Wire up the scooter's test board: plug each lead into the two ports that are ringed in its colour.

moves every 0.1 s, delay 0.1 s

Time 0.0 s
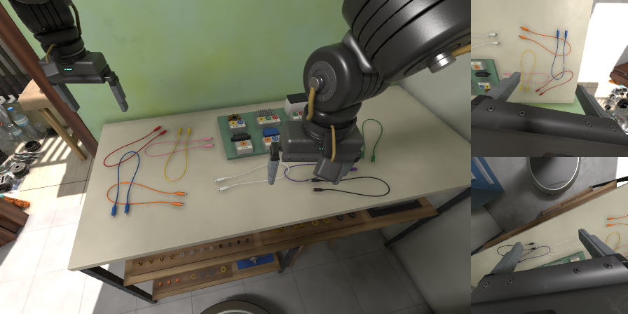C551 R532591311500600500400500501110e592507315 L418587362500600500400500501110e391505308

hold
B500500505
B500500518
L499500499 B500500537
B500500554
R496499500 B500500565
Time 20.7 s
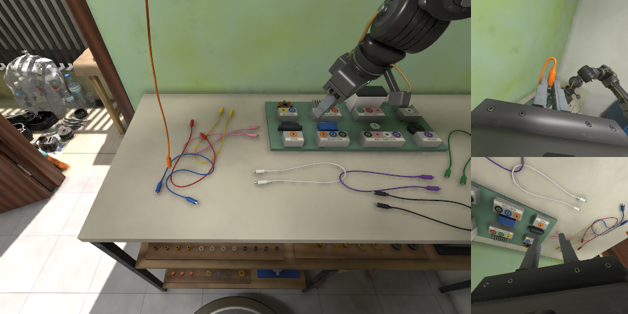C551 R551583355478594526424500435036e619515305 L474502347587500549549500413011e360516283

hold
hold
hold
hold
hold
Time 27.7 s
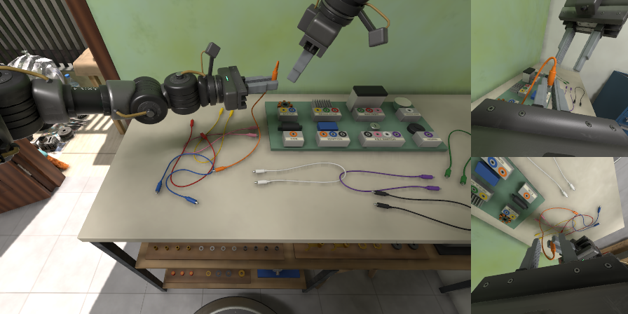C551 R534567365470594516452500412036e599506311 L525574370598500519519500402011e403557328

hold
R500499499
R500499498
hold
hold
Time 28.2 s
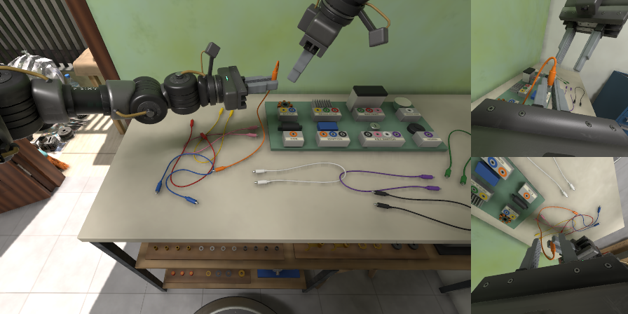C551 R534566365470594516452500412036e599506311 L525574370598500520520500402011e403557328

hold
hold
hold
hold
hold
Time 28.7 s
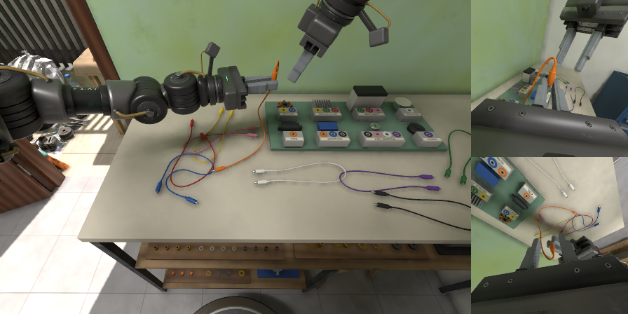C551 R534566365470594516452500412036e599506311 L525574370598500520520500402011e403557328

hold
R497501505500492500492
R495502510500483499500
R491504514500469499500
R488504513500460499500
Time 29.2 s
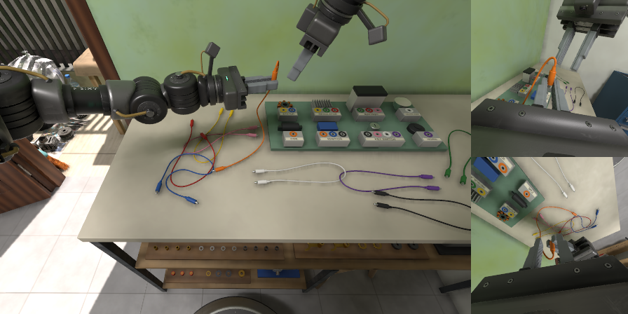C550 R533567366469594513460500408028e597506312 L525574370598500520520500402011e403557328

R485506510500457501500e458494510
R483506506500462502500
R484507502500475502500
R486506499500488501496
R492505498
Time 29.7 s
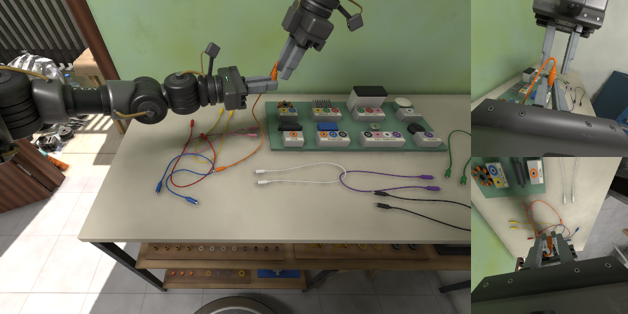C551 R526569370466594494517499402028e580504316 L525575370598500520520500402011e403557328

R496502499500500500472
hold
hold
hold
R500500499
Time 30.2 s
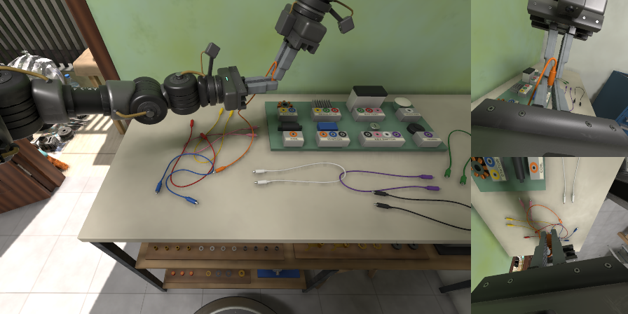C551 R524571370466594493520499402011e578505317 L525575370598500519519500402011e403557328

hold
hold
hold
hold
hold
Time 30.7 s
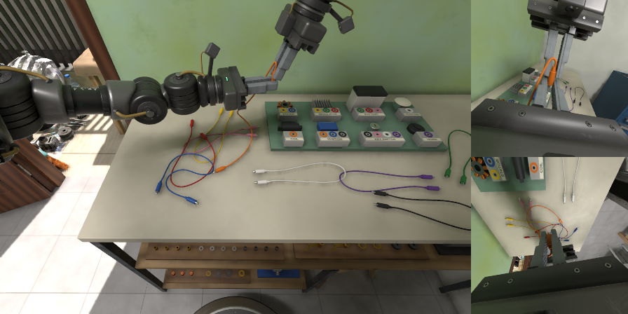C551 R524571370466594493520500402011e579505317 L525575370598500519519500402011e403557328

hold
hold
hold
hold
hold
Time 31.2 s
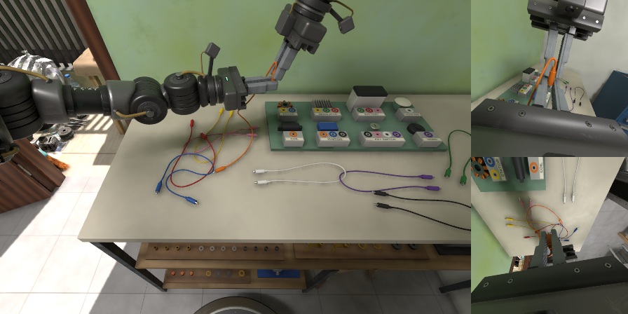C551 R524571370466594493520500402011e579505317 L525575370598500519519500402011e403557328

hold
L500500501500499500514
hold
hold
hold
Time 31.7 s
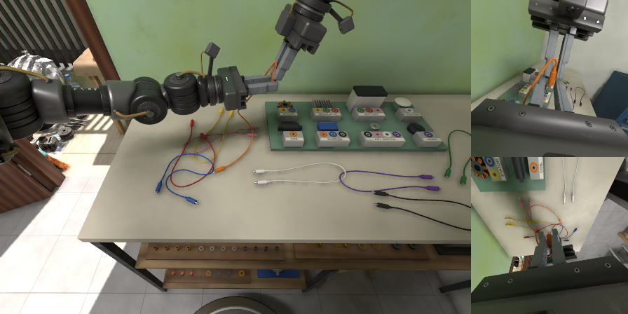C551 R524571370466594493520499402011e579505317 L525575370598500520520500402018e403557328

hold
R503501501 L494500498
R508502502 L486500496
R516509504 L469501493499500502503
R522517506 L454503488498500505503
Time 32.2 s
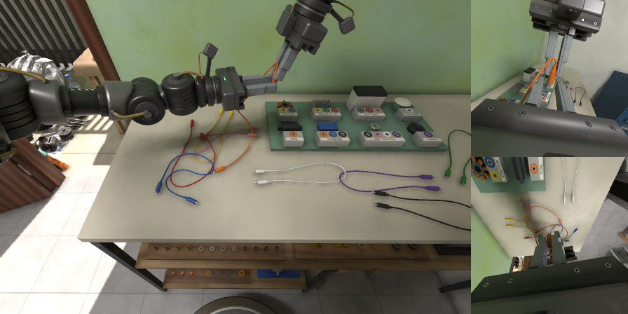C551 R525571370466594493520499402011e579505317 L523575370598500520520500402025e401557327

R525527507500499500500 L448511484494499514503e455469477
R525532508501498500500 L453522479490498526500e467449479
R524535508501498500500 L462532477486496535500
R524537508501498500500 L466538476485495539500
R521538508500498500500 L469542476484493541500
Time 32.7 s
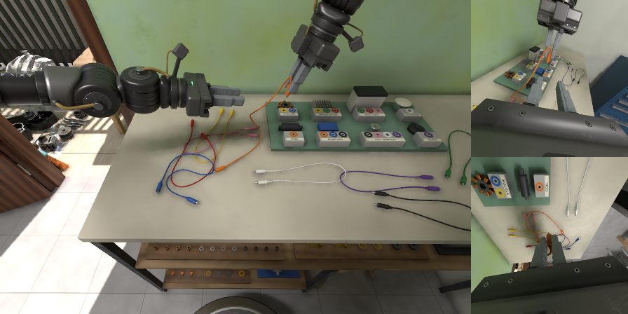C551 R536583374467594492522500402011e587512319 L503581363593529521524495403028e385542319

R519540507 L469545476485492541500
R516540506500499500500 L472546477486491541500e546446506
R515540505500499500500 L473548479486491541500e560454511
R512539504 L478546481488491538500e569465514
R509536503 L483544485490492534500e569480515
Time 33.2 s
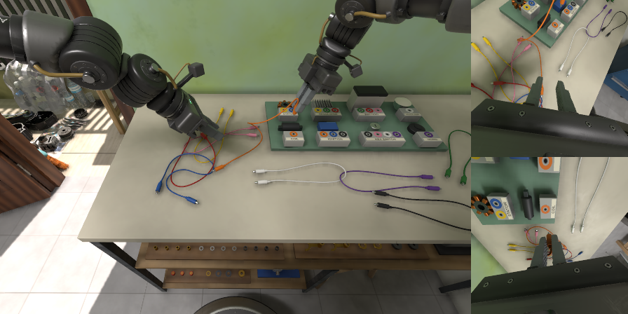C551 R544599376467594491524500403011e591523323 L490600353560578519538493408028e399518319

R505528502 L489536490494494524500e554493513
R502519501 L494527495497497514500e534503510
R500509501 L497516497e515504505
Le505504502
R499500500
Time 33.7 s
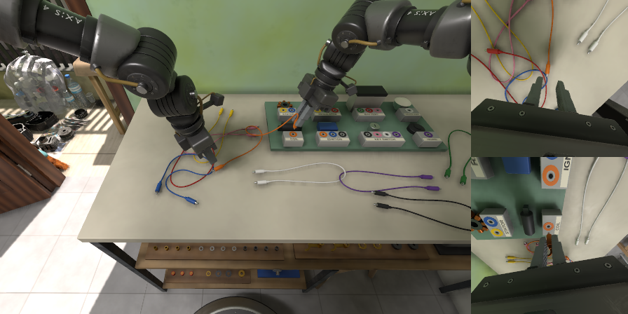C551 R547614377467594491524499403011e592530325 L484617348523597512548500412028e419515324

L501500500
hold
hold
hold
R500504499 L504501503501499498491
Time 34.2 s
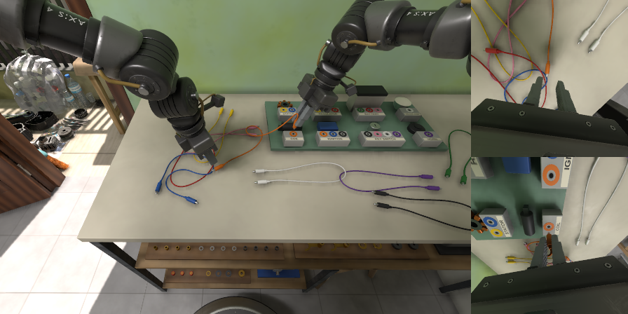C551 R547613378467594491524500403011e592530325 L484618348523597513548500412028e419515324

R500508499 L508503507502498496500
R501511499 L513507512505496492500
R500510500 L515511514508495489500
R500509499 L514516513509494486500
R500509499 L511520510509494486500
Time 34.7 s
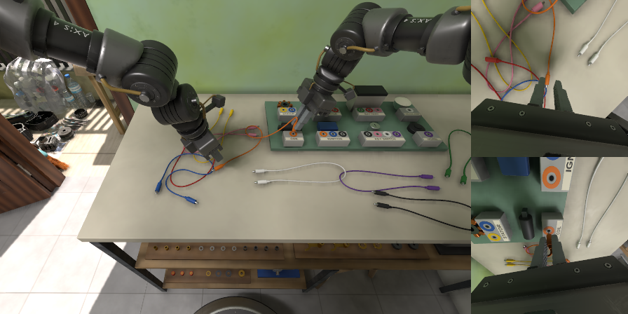C551 R547617377467594491524500403011e592532325 L489621352532592521553501415019e417519325

R501509500 L507523506506495490500
R502510501 L504525503e490535507
R503516501 L501525501
R503519501500500499500 L498523500
R502517501 L493515496
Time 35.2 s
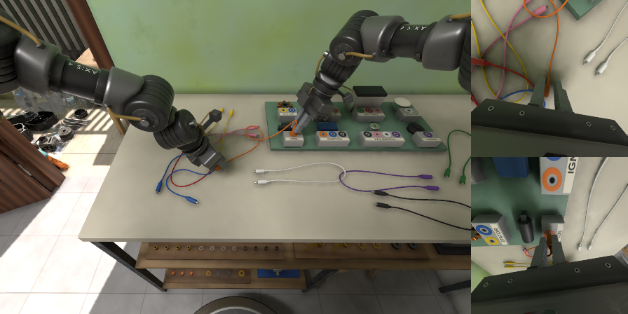C550 R547620378466594491524500403011e593535326 L492632355541587528557500418019e412535329

R502513500 L490508493
R500512500 L490503494
R499512500 L494503497500500500481
R499508500 L498502500
R500504500
